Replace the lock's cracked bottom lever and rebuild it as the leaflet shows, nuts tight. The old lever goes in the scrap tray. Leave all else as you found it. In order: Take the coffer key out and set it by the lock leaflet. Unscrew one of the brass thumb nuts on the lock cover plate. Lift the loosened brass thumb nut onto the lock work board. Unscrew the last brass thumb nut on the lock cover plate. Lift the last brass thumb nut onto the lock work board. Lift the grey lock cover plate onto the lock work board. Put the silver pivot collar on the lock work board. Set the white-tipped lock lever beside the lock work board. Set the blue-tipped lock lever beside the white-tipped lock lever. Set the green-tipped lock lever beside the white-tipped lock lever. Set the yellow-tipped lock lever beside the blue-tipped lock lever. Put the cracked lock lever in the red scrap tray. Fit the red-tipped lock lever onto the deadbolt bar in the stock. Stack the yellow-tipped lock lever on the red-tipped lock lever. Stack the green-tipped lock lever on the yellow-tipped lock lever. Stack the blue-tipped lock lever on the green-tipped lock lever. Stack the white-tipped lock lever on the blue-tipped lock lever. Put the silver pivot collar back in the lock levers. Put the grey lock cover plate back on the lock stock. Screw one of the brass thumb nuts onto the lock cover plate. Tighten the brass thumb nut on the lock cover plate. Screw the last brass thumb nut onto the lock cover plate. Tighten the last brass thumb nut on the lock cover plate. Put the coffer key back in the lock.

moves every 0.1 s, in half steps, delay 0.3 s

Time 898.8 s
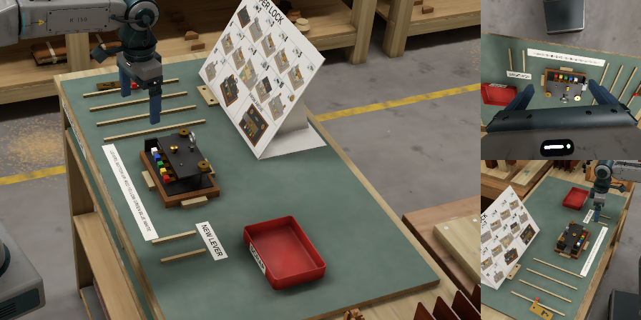C538 R466744606501600500441500581110e386685567

hold
B504500494
B515500479
B529499459
R506502500 B539498445
R504502499 B540498443
B534498454
B522499471
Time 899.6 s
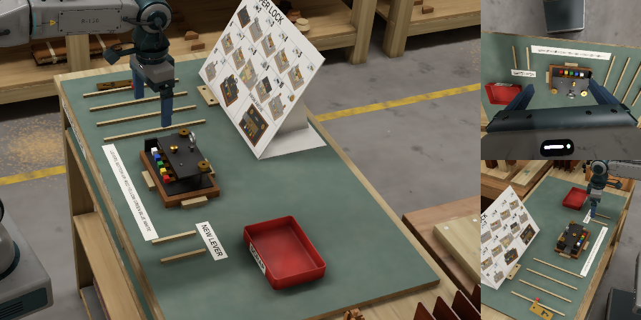C538 R479744601501600500449500586110e396685570

hold
R496498501
hold
hold
hold
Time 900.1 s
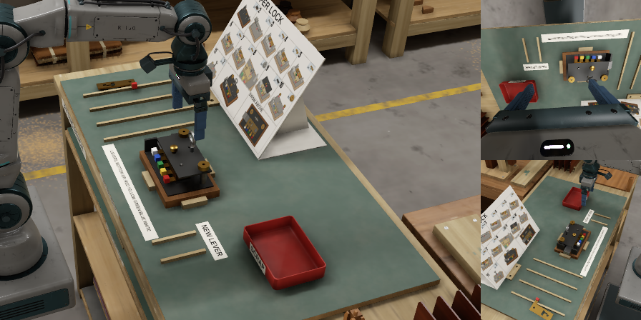C538 R491744595501600500457500590110e406685572

hold
R500500506500490500460
R502502514501476499460
R504502529503454497460
R506502540504434496500
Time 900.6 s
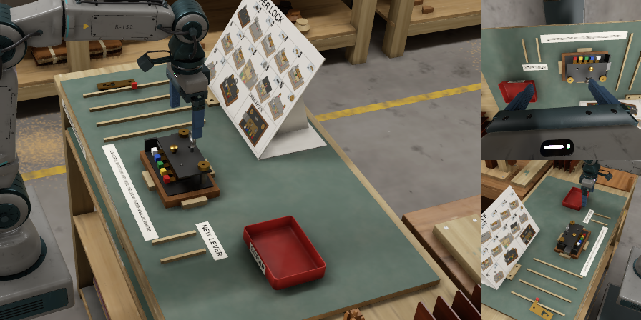C538 R491744596501600500457500590110e405685572

R508504547506420495500
R506506548506416495500
R505508547507414496460
R503510545509412498460
R504512540510412499476
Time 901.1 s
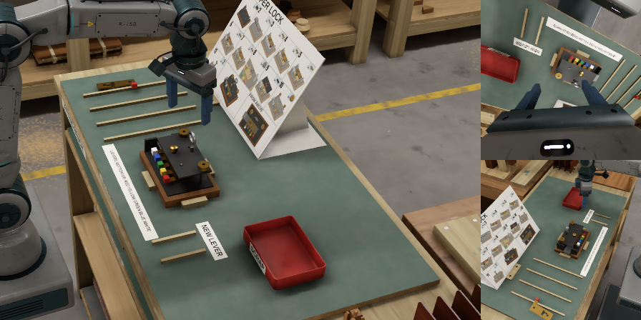C538 R492745605503600504417500556071e407685574

R502514536508414500500
R502524538507422502500
R504536543507436502500
R504556543504464502500
R504570540503486500500
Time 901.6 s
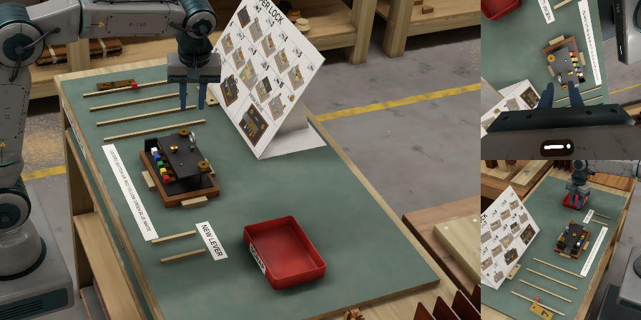C538 R493748616498599511401500483028e412686576

R503562527
R501540513
R500518503
hold
hold
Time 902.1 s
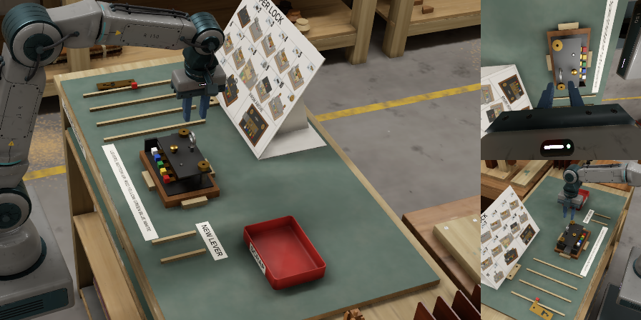C538 R494762625494599513408500460028e419688580

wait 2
R499508501499502499500
R499520501
R497536506
R497550506
R495556507500500497500
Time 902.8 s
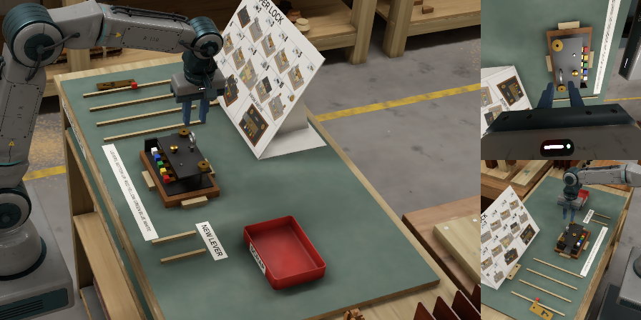C538 R494765625495599513408500462028e419688581

R497552506
R497540506
R500528503
R500518503
R499512501500500500472
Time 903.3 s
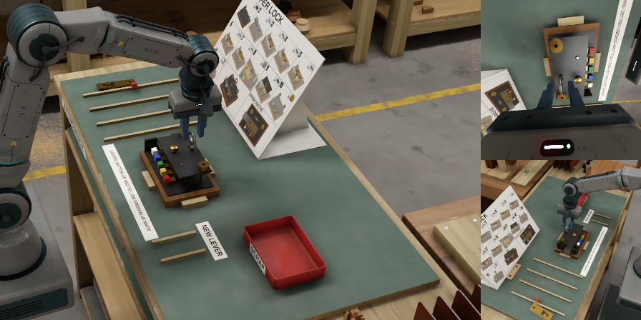C538 R493777627496599513408501461028e421689582

R500508500
hold
hold
R500498500
R500488500
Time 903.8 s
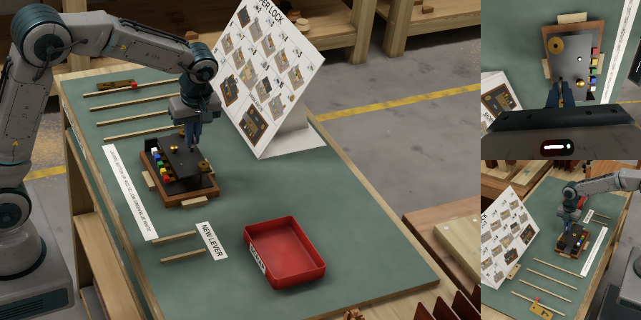C538 R493780627496599513408501461007e423690583

R500472500
R500456500
R500444500
R501438507
R502440520500504500500
R505458541500516500500
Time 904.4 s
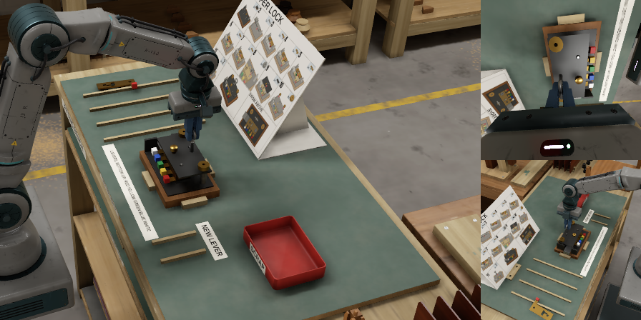C538 R493776627496599513408501461007e421689582

R508478563500532500500
R513494586500542500500
R513498601500548500500
R514500608500550500500
R513500610500550500500
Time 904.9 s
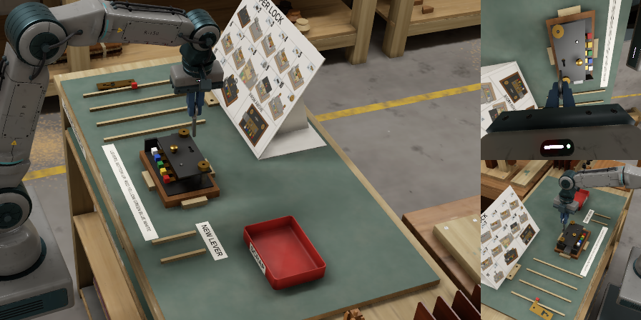C538 R494763635498599513404501472007e421689584

R513502610501550499500
R514500608501550499500
R516500607501550499500
R517502608500552500500
R516504607500556500500
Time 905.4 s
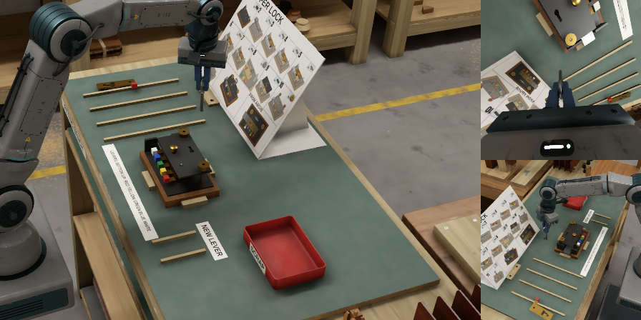C538 R498763665504599512402501520007e431698602

R515510606501558499500
R514526596501552499500
R511546581501540499500
R510568559500524500500
R505578536
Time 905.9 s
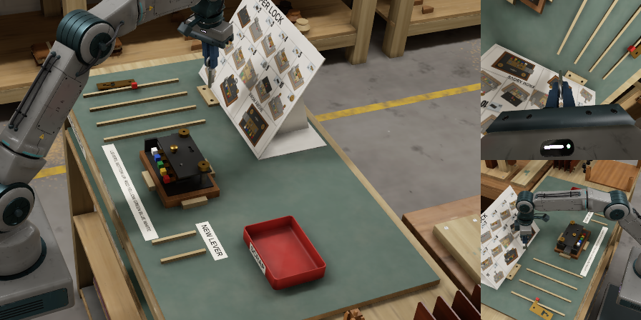C538 R502764690509599510419501559007e437711619

R503566516
R500544506
R497520500
R499506499
hold
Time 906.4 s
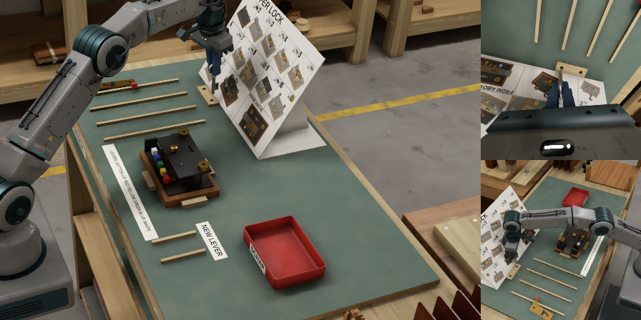C538 R504781704511599508433502574007e441725632

hold
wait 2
R501504501
R500508503
R498510504
R499510501
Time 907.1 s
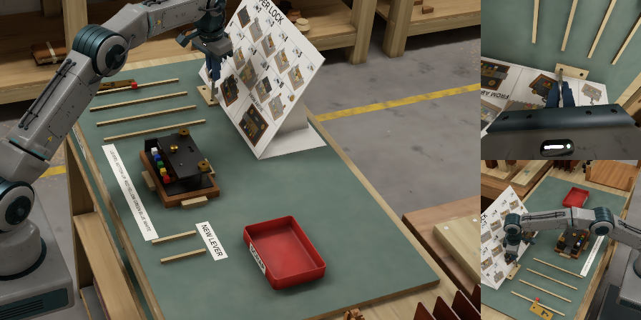C538 R504783704511599508432502574007e441724631

R500510500
R500512500
R501514501
R501512501
R501508499
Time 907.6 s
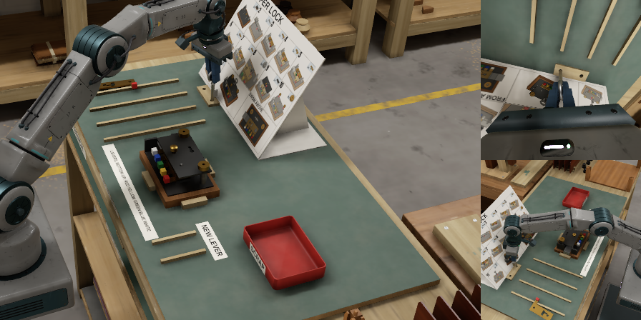C538 R504785704511599508432501574007e441725632

R500500500
hold
hold
hold
hold
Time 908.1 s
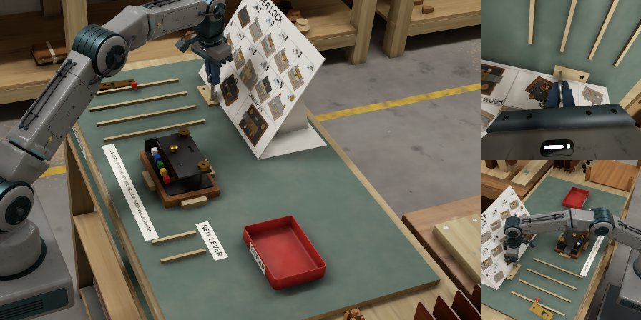C538 R504787704511599508432501574007e441725632

hold
R501500501500500500519
hold
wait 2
R499496499
R499484499
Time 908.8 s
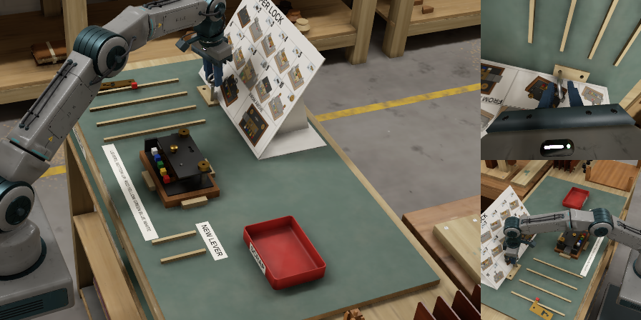C538 R504787705511599508432502574026e442726632

R500470500
R501452499
R500446497500502500514
R497456484500508500500
R492474467500516500500
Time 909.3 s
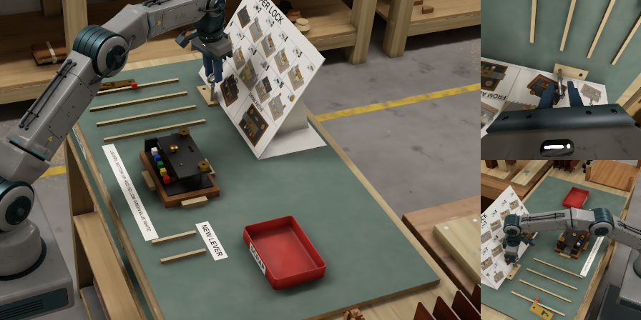C538 R504783704511599508432502574026e441725632

R486488440498530504500
R480494418498542504500
R475498401497550506500
R471500394497552506500
R474500391498554507500
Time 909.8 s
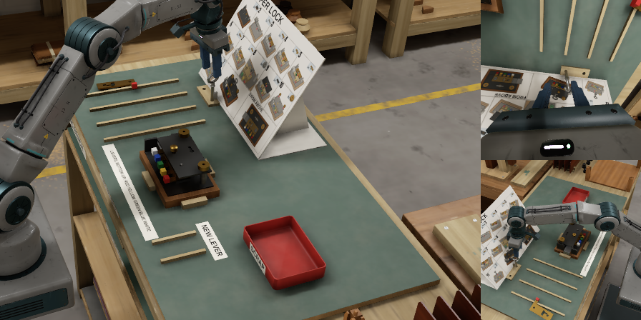C538 R502775696510599506445501583040e438718628

R474500391498556507500
R474498391498556507500
R473498392498556507500
R473498395500554506500
R475500404500550506500
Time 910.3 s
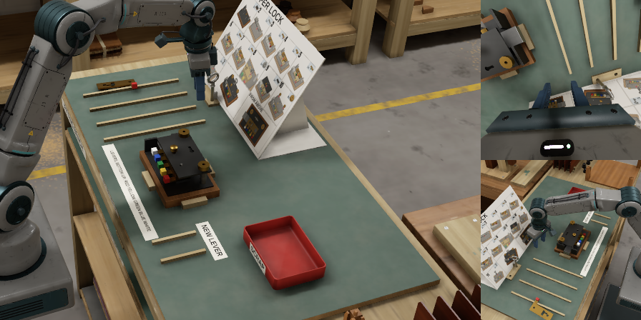C538 R495775668507600501490500599040e427701612

R478506422501542504500
R486514443501534504500
R492522467
R498524483499506501500
R500516494
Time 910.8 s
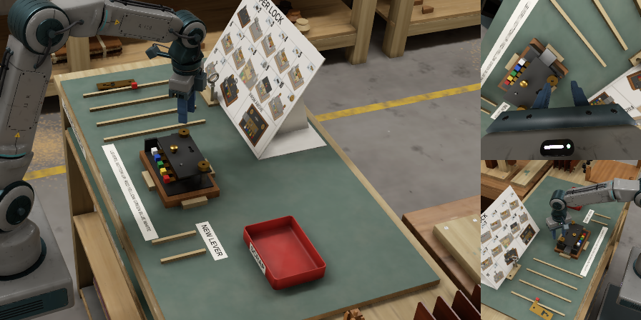C538 R489776645502600501533499594040e418692598

R500506497500500500500
hold
hold
R500518500
R501532499
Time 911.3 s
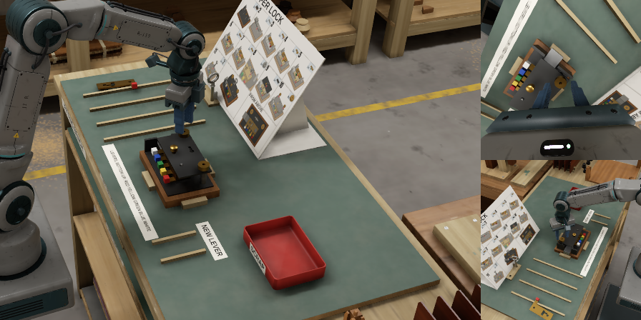C538 R488780641501600500538499593040e418691596

R501532499
R501518499500500500476
R500508500
hold
hold
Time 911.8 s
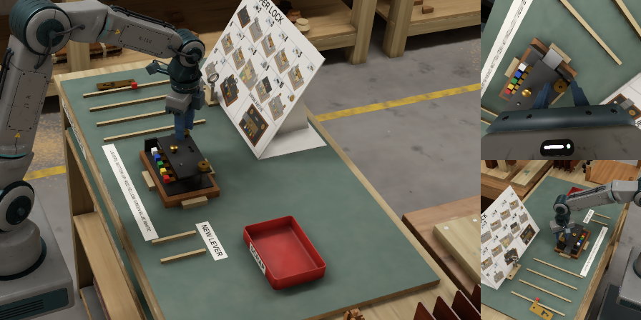C538 R488785641501600500538499593039e419692597

R500502500500492500500
R500502500500452500500
R500502500499406501500
R500502500499380501500
R500502500499376501500
R500502500500376500500
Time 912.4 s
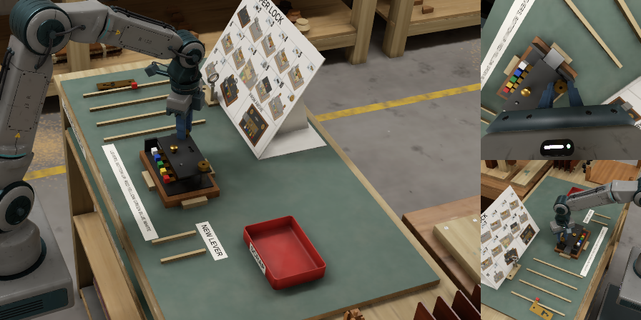C538 R488785641501600500517499599026e420692596

R501502499500376500500
R501502499500376500500
R501502499500376500500
R501502499500376500500
R501502499500376500500
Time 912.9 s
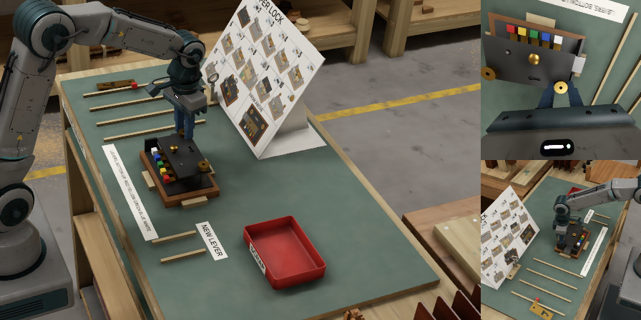C538 R488785641501600501428500569026e422692594

R501502499499376499500
R501502499499376499500
R503502497500376500500e504500496
R503502497500376500500
R504502499499376499500
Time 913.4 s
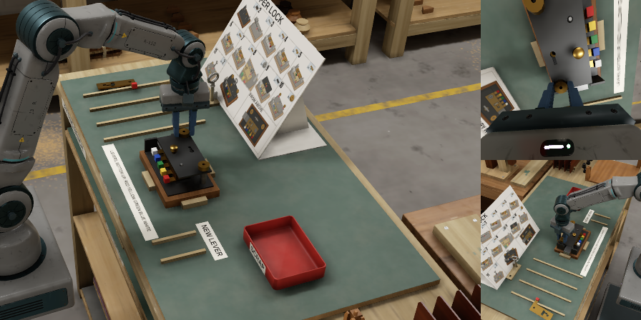C538 R488785641501600500405501467026e424692591

R504502499499376499500
R504502499500376500500
R504502499500384500500
R504502499500424500500
R503502500501468499500
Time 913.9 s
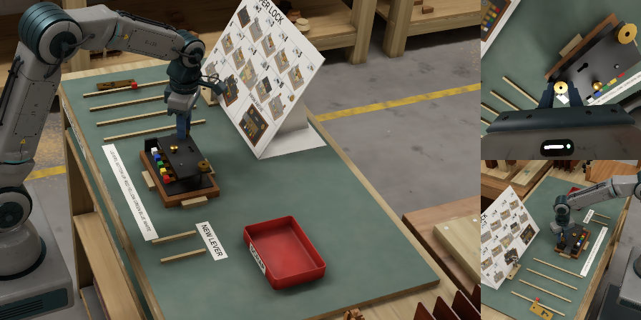C538 R488785641500600500496500400026e426692588

hold
hold
R500500500500500500500
hold
hold
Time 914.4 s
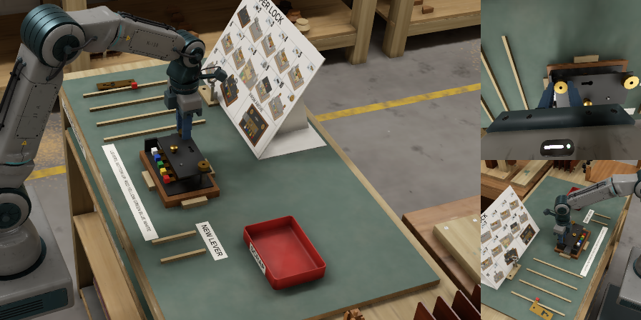C538 R488785641501600500540500408026e427692587

hold
R501500499500500500510
R501500499500500500509
R500500500500504500500
R499500501500540500500
R499500501500586500500
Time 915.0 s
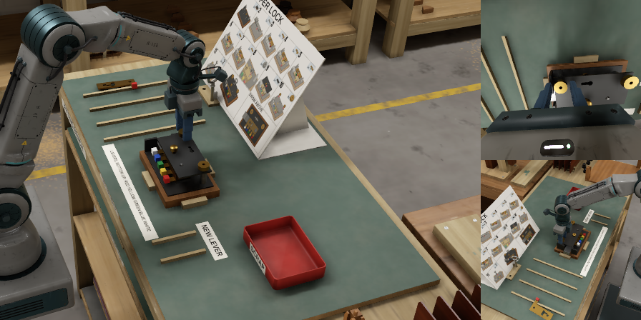C538 R488785641501600500540500408035e427692587

R499500501500616500500
R500500500500624500500
R500500500500624500500
R500500500499624499500
R501500501499624499500
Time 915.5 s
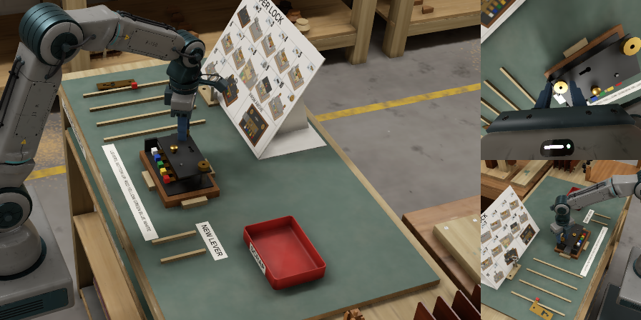C538 R488785641500600500480500402035e426692588

R501500501500624500500
R501500501500624500500
R500500500500626500500
R500500500500626500500
R501502499500624500500
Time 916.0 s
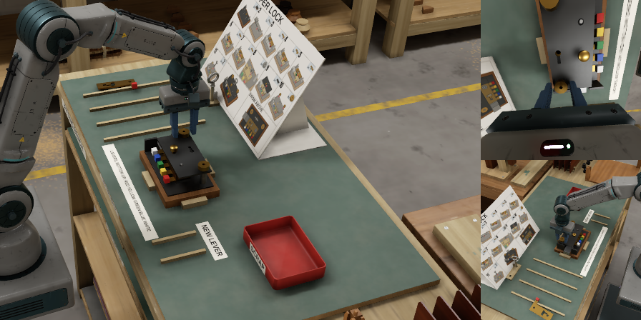C538 R488785641501600500403501474035e424692591

R501502499500624500500
R500500500500624500500
R500500500500624500500
R501500499500624500500
R500500500500624500500e486502518
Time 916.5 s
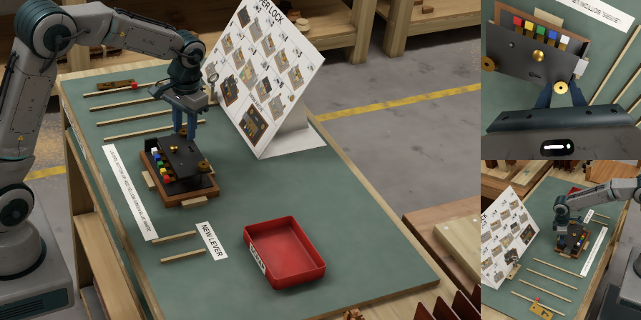C538 R488785641501600500434500575035e422692594

R499500499500624500500
R500500500500624500500
R500500497500624500500
R499500499500624500500
R499500499499624499500
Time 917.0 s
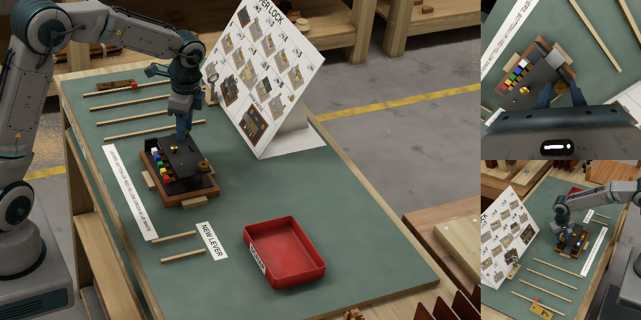C538 R488785641501600500537500593035e419692598

R500500500499624499500
R500500500500624500500
R499500499501626499500
R499500499500622500500
R499500501500584500500
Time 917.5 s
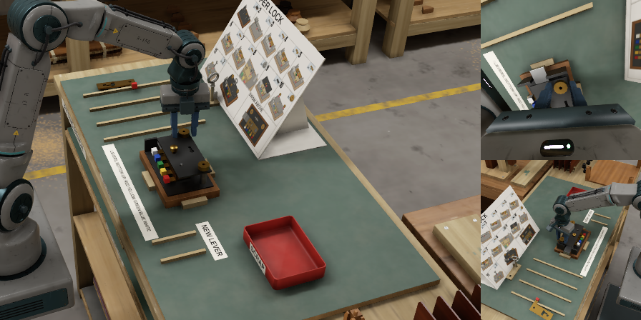C538 R488785641501600500600499508035e417693601

R501500501500538500481
hold
hold
hold
R499500499500496500500
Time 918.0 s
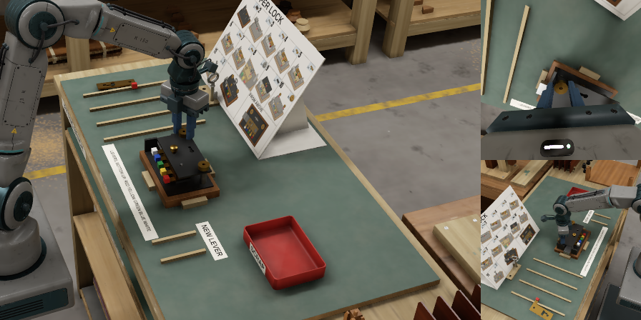C538 R488785641501600500580500440025e415693604

R500500500500460500500
R501500499500412500500
R501500499500382500500
R501498499500376500500
R501498499500376500500
R501498499500376500500
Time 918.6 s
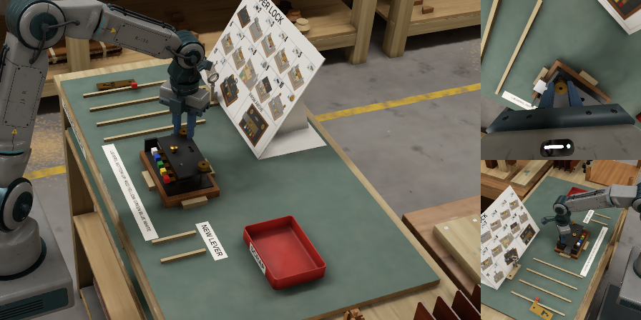C538 R488785641501600500594499466025e416693603

R500498500500376500500
R501498501500376500500
R501498501500376500500
R501498501500376500500
R501498501500374500500
